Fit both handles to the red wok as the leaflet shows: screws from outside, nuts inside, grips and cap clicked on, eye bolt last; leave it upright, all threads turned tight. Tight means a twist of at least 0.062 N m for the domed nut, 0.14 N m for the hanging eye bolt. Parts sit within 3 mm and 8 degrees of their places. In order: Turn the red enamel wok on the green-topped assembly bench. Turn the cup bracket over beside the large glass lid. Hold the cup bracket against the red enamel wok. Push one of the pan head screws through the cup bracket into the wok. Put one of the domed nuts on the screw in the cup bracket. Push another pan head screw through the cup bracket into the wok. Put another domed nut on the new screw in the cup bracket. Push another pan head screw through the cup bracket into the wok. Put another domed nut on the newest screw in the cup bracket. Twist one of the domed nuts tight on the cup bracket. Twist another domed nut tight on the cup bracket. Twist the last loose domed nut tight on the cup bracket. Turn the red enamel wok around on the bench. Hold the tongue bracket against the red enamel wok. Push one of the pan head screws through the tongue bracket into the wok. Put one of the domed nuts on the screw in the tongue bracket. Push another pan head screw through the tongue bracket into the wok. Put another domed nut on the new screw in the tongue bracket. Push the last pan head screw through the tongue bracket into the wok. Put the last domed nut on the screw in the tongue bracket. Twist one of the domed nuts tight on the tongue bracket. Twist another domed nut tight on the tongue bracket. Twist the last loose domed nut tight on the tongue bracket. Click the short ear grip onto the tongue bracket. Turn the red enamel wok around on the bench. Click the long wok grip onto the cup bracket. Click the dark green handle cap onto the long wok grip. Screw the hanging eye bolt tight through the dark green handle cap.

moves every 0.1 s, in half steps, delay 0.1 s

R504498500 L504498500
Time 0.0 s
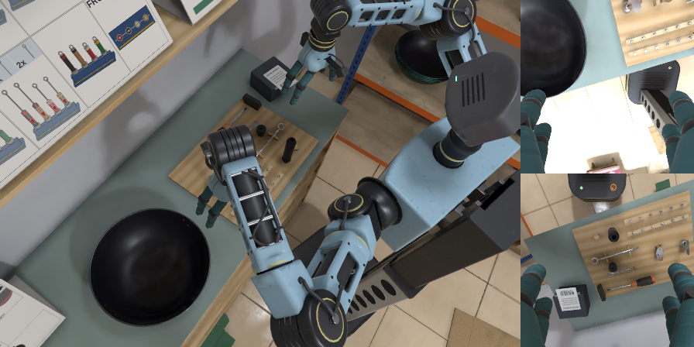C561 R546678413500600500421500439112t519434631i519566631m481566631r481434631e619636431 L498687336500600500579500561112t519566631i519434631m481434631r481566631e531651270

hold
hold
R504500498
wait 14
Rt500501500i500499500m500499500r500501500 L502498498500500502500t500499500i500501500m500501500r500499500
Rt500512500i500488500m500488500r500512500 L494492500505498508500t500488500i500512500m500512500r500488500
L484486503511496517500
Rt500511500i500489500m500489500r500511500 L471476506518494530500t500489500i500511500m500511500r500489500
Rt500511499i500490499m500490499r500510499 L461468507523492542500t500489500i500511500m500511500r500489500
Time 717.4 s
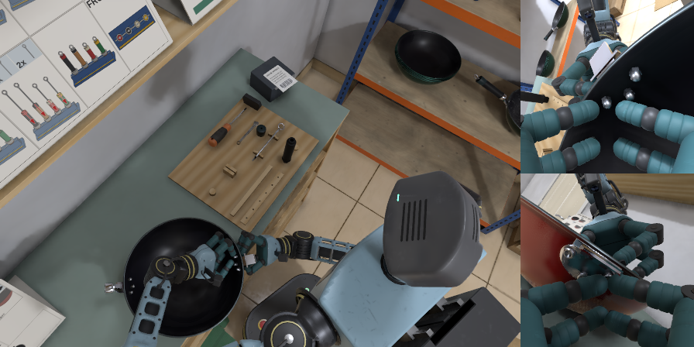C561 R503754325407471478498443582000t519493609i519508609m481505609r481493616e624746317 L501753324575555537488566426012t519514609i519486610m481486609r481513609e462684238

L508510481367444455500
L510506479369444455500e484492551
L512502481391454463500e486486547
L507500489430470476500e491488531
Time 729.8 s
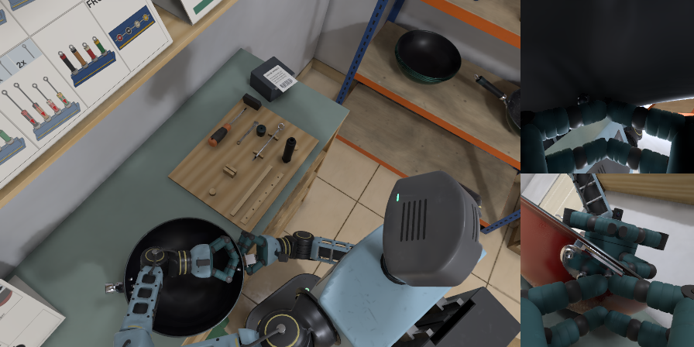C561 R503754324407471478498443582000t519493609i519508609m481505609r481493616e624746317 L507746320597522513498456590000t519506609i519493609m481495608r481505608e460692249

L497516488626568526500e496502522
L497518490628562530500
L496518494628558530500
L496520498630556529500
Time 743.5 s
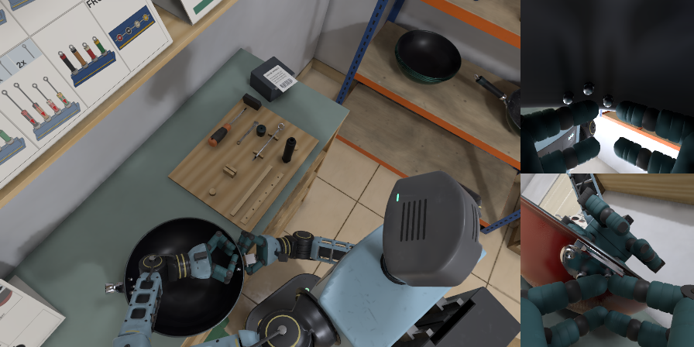C561 R503754325407471478498443582000t519493609i519508609m481505609r481493616e624746318 L505746323594517529468519593012t519514609i519486610m481486609r481514609e460691246

L493512515369432461500
L491514511368432465500
L491516507366434467500
L492518503364436469500
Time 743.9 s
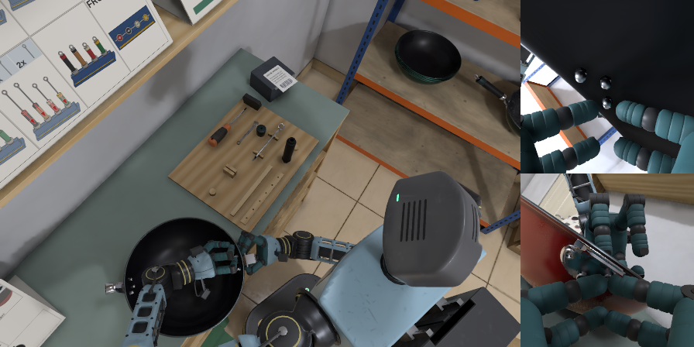C561 R503754325407471478498443582000t519493609i519508609m481505609r481493616e624746318 L503748326584527547453579539012t519514609i519486610m481486609r481514609e462688240

L492518499362440467500
L494518498362442467500
L496518494362444465500e488484519
L499518490365444463500
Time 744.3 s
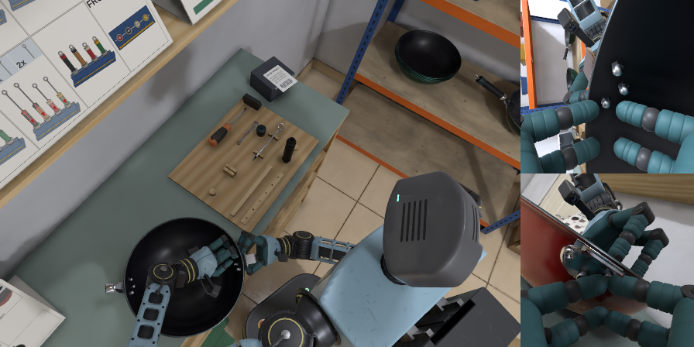C561 R503754325407471478498443582000t519493609i519508609m481505609r481493616e624746318 L502752325576548545470586459012t519514609i519486610m481486609r481514609e463685236

L501516484365444459500
L504514480367444457500
L506510478369444455500
L510506479371446455500e484492551
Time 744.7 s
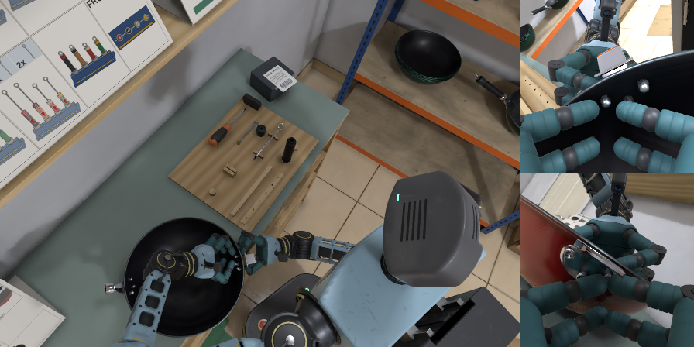C561 R503754325407471478498443582000t519493609i519508609m481505609r481493616e624746317 L502755323577557528507536407012t519514609i519486610m481486609r481514609e461683241

L509502483391454463500e484482551
L507500489428470476500
hold
hold
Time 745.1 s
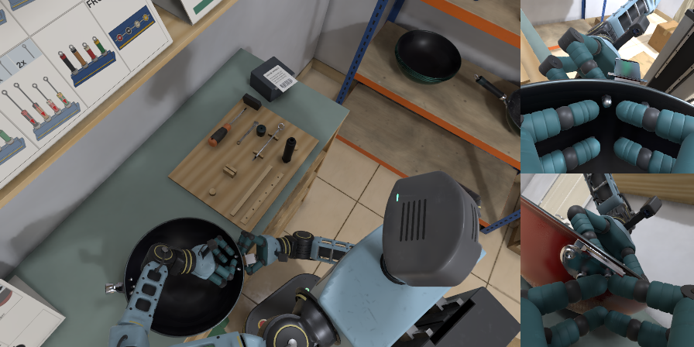C561 R503754325407471478498443582000t519493609i519508609m481505609r481493616e624746318 L503755320583554516530481407012t519514609i519486610m481486609r481514609e459681249

L504498498496498500500
hold
hold
hold
